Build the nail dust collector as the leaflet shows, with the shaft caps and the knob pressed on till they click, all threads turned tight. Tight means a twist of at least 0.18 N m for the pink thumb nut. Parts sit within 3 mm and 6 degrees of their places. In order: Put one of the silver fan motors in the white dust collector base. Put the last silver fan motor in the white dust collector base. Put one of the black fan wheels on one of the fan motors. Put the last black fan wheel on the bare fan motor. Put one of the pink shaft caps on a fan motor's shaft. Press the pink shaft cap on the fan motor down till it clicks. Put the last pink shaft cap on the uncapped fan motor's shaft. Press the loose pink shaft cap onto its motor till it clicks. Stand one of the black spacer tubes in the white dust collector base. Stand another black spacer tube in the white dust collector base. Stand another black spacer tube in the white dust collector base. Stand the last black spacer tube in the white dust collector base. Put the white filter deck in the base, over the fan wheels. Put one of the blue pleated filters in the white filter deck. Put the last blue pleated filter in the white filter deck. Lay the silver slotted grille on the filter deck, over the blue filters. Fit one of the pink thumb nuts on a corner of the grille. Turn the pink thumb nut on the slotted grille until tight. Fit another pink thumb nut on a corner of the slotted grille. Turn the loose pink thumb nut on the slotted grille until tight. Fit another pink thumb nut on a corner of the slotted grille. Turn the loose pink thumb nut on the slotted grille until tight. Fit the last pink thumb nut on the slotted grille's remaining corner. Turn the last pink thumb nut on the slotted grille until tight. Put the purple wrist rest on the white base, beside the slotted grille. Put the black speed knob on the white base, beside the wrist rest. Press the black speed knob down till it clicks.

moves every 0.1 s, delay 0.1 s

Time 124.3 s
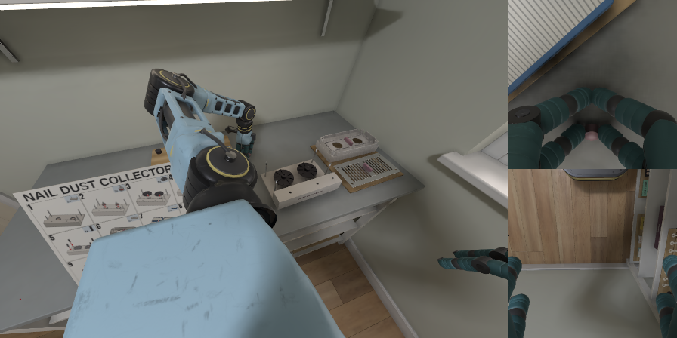C549 R586576253500600500470500595112t519434631i519566631m481566631r481434631e586532177 L489641400498600501534500594000t519506630i519493630m481486631r481513631e450547347 E572549

Lt500513501i500488501m500494500r500507500
Lt500515501i500486501m500492500r500509500
Lt500511501m500491501r500509501
Lm500492501r500508501
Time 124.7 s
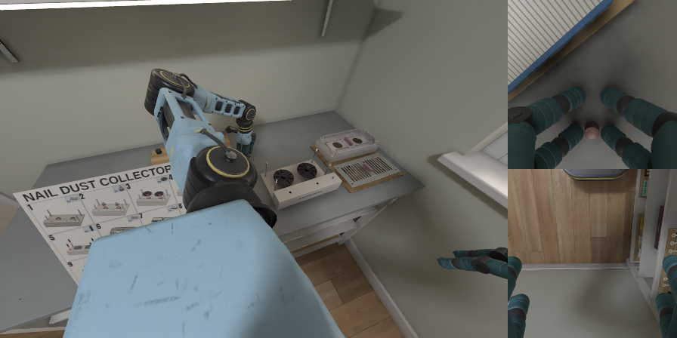C549 R586576253500600500470500595112t519434631i519566631m481566631r481434631e586532177 L489641400498600501534500594016t519517631i519485631m481483631r481517630e450547347 E572549

Lm500494501r500506501
hold
L499492499m500496500
L499479499m500497500
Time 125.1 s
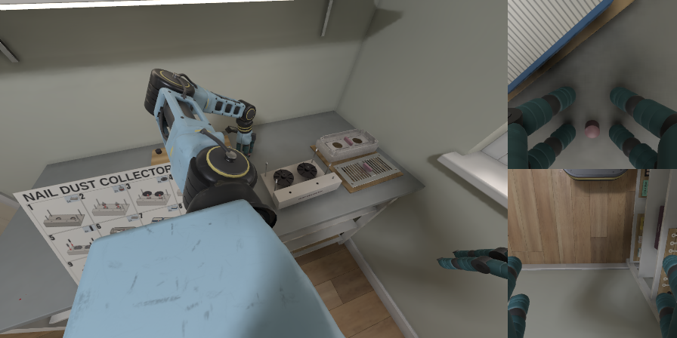C549 R586576253500600500470500595112t519434631i519566631m481566631r481434631e586532177 L489641400498600501534500594027t519522631i519478631m481477631r481524631e450547347 E572549

L495468498m500501500r500499500
L487464496m500503500r500498500
L478469495r500497500
L472478493
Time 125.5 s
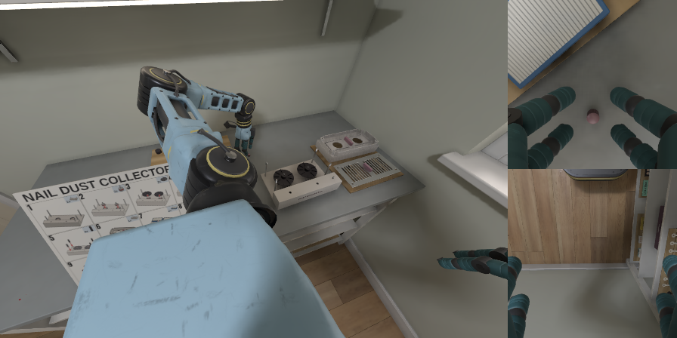C549 R586576253500600500470500595112t519434631i519566631m481566631r481434631e586532176 L488633400498600501534500594027t519522631i519478631m481476631r481524631e446544344 E572549

L474487494
L482494496
hold
hold
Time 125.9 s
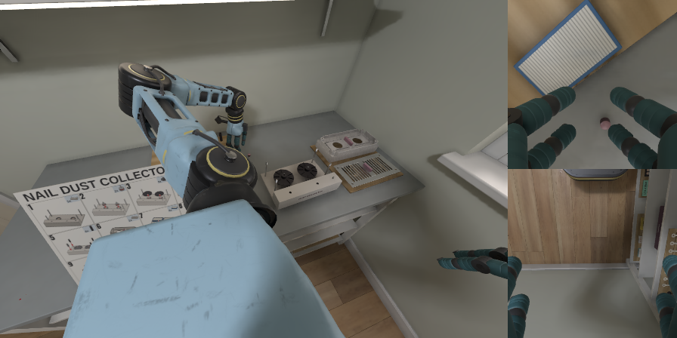C549 R586576253500600500470500595112t519434631i519566631m481566631r481434631e586532177 L480627398498600501534500594027t519522631i519478631m481478631r481522631e441541340 E572549

hold
hold
Li500499500
Lt500506502i500493502m500494502r500506502
Lt500521503i500479503m500480503r500521503
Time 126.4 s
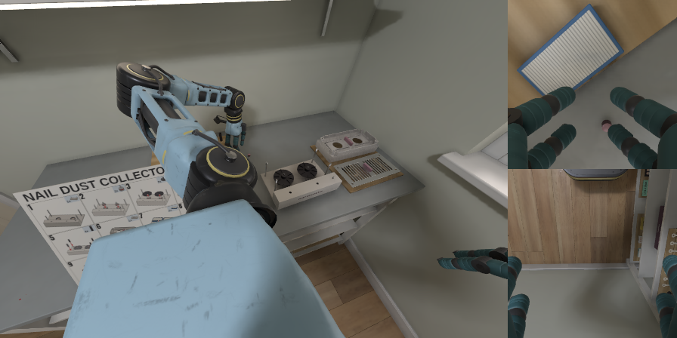C549 R586576253500600500470500595112t519434631i519566631m481566631r481434631e586532177 L479627398498600501534500594028t519522631i519478631m481478631r481522631e441541339 E572549

Lt500532502i500465502m500465502r500535502
Lt500537498i500462498m500462498r500538498
Lt500526497m500471497r500529497
Li500484497
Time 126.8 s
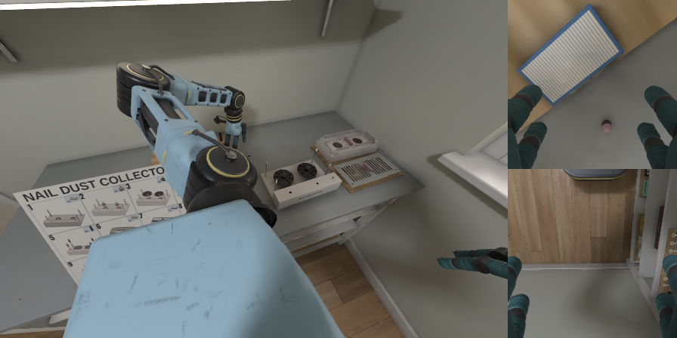C549 R586576253500600500470500595112t519434631i519566631m481566631r481434631e586532177 L479627398498600501534500594096t518557633i519445634m481445634r481555634e441541339 E572549

Lr500507498
Lt500502499
L500499499t500495499i500506499m500505499r500494499
L501499499t500489500i500512500m500512500r500488500
L503500499500500499500t500488500
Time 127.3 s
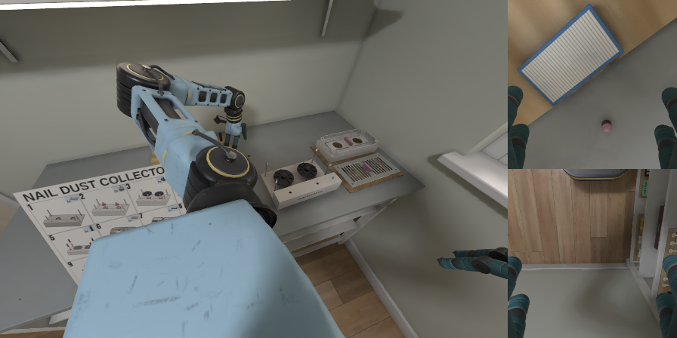C549 R586576253500600500470500595112t519434631i519566631m481566631r481434631e586532177 L480627398498600501534500594105t518561631i519439631m481438631r481561632e441541340 E572549

L504500498t500488500i500511500m500511500r500489500
L505501498500500498500t500489500i500511500m500511500r500490500
L506501498t500489496i500511499m500511499r500490499
L507501499499500498500t500489489i500511493m500511494r500490494
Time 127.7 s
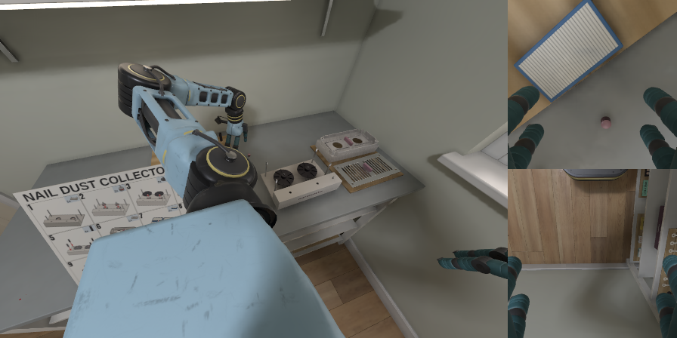C549 R586576253500600500470500595112t519434631i519566631m481566631r481434631e586532177 L481628398499600501534500594081t518548631i519450632m481450632r481550632e441541340 E572549

L507501499499500498500t500485484i500511488m500511488r500490489
L508501499499500498500t500485484i500516482m500516482r500483482
L508501498499500497500t500488488i500514485m500514484r500485484
L508502498t500491492i500511488m500511488r500488487
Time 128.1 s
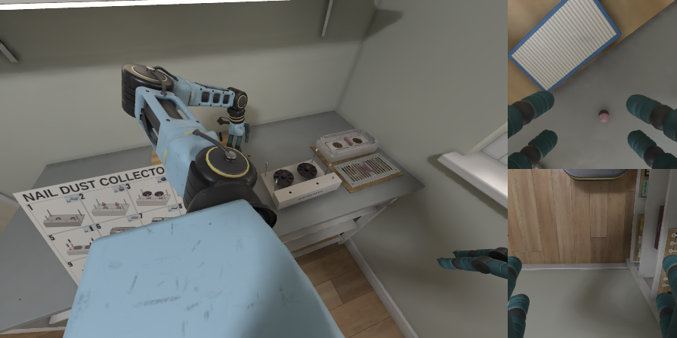C549 R586576253500600500470500595112t519434631i519566631m481566631r481434631e586532177 L484628398501600499534500594048t519530615i519466619m481466619r481535620e442542341 E572549

L509503498499500497500t500492496i500509493m500509493r500491492
L509503498499500497500t500497498i500508496m500508496r500492496
L510504498499500497500t500495500i500507498m500508498r500495498
L510505498499500497500t500498499i500501499m500501499r500499499
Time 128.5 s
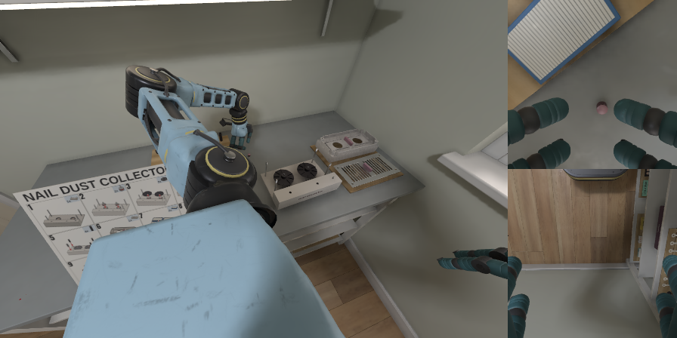C549 R586576253500600500470500595112t519434631i519566631m481566631r481434631e586532177 L487630398505600498534500594029t519522609i519477610m481477610r481523610e443543342 E572549

L510505498499500497500t500497500i500503499m500503499r500497499
L509505498500500496500t500498499i500504498m500504498r500495498
L509506498500500496500t500499500i500502500m500502500r500497500
L508506498499500497500t500498499i500503498m500503498r500497498
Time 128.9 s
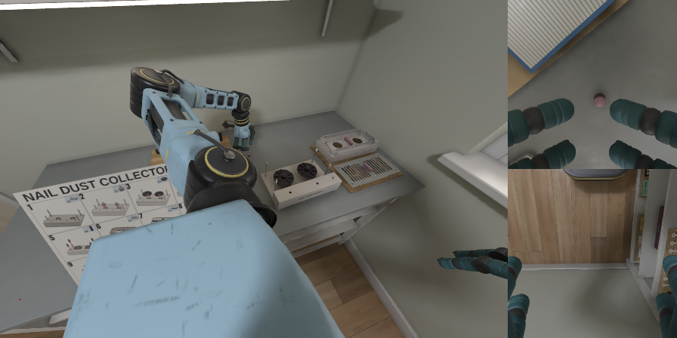C549 R586576253500600500470500595112t519434631i519566631m481566631r481434631e586532177 L490632397508600497534500594022t519519609i519481609m481481609r481520609e444544343 E572549

L507506499499500497500t500500501i500500501m500500501r500500501
L507506499499500497500
L506506499t500501501i500499501
L505506499500500498500
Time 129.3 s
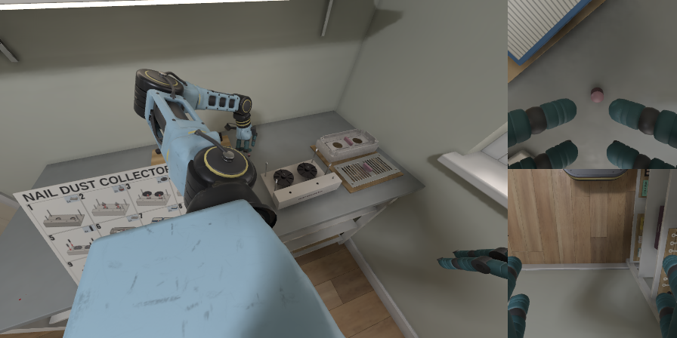C549 R586576253500600500470500595112t519434631i519566631m481566631r481434631e586532177 L493634397512599496534500594021t519519609i519481609m481481609r481519609e445546344 E572549

L504506499500499498500
L504505499499499497500
L503505499
L502505499
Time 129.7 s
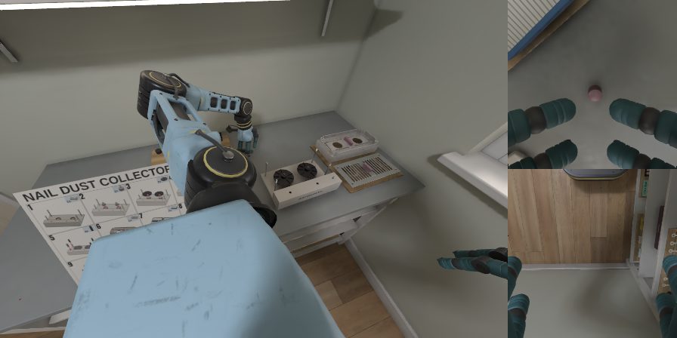C549 R586576253500600500470500595112t519434631i519566631m481566631r481434631e586532177 L495636397514599495533500594022t519519609i519481609m481481609r481519609e446547345 E572549

L501505499500500498500
L501504499
L500503499
L500503499
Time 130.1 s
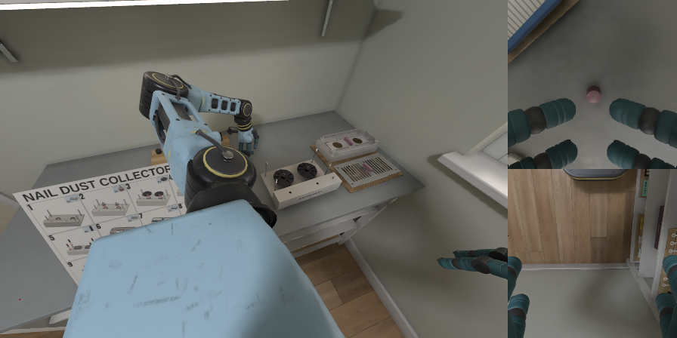C549 R586576253500600500470500595112t519434631i519566631m481566631r481434631e586532176 L496638397516599495533500594022t519519609i519481609m481481609r481519609e447547345 E572549

hold
L500502499
hold
hold
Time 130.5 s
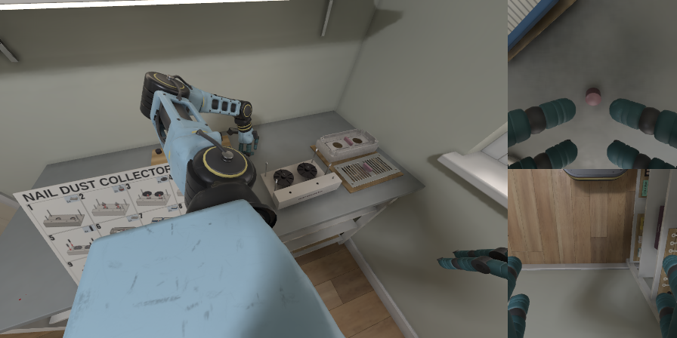C549 R586576253500600500470500595112t519434631i519566631m481566631r481434631e586532177 L496639397516599495533500594022t519519609i519481609m481481609r481519609e447548345 E572549

hold
L504507497
L509514496
L509518496
L506518497
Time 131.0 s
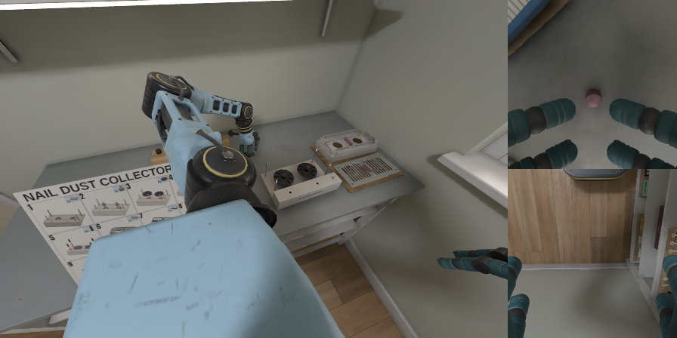C549 R586576253500600500470500595112t519434631i519566631m481566631r481434631e586532177 L498642397516599495533500594022t519519609i519481609m481481609r481519609e450549347 E572549

L502512498500500499500
hold
hold
Lt500495501i500505501m500505500r500495500
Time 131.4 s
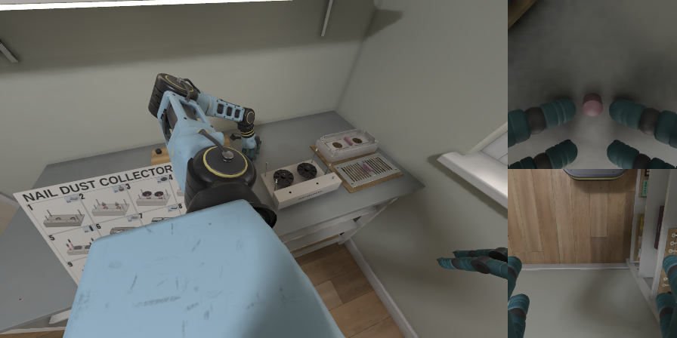C549 R586576253500600500470500595112t519434631i519566631m481566631r481434631e586532177 L498646397517598495533499594022t518519609i519481609m481481609r481519609e451550348 E572549

hold
Lm500505500r500495500
Lt500495501i500504501m500505500r500495500
Lt500495501i500505501m500505500r500495500
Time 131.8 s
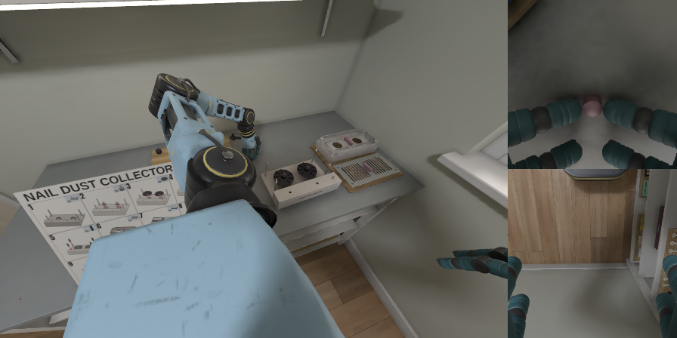C549 R586576253500600500470500595112t519434631i519566631m481566631r481434631e586532177 L498646397517598495533499594013t518514609i519485609m481485609r481515609e451550348 E572549

Lt500501500i500499500m500505500r500495500
Lt500502500i500499500m500505500r500495500
Lm500505500r500495500
Lm500505500r500495500
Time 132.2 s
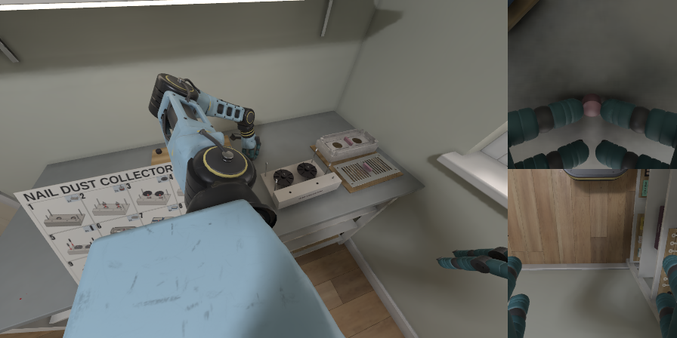C549 R586576253500600500470500595112t519434631i519566631m481566631r481434631e586532177 L498646397516599495533499594011t518513609i519486608m481490609r481510609e451550348 E572549

Lt500499500i500501500m500501499r500499499
hold
hold
L500487498
L503473495500501500500
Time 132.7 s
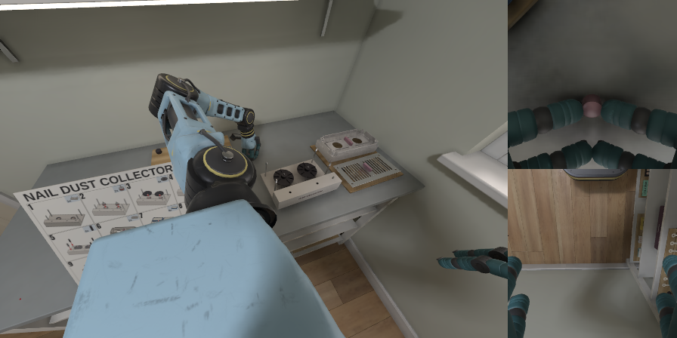C549 R586576253500600500470500595112t519434631i519566631m481566631r481434631e586532177 L498646397517598495533499594011t518513608i519486608m481493609r481508609e451550348 E572549

L511459487500502500500i500502500
L520454477500503500500m500501499
L531454468500505500500e488493491
L538457462499506500500i500502499
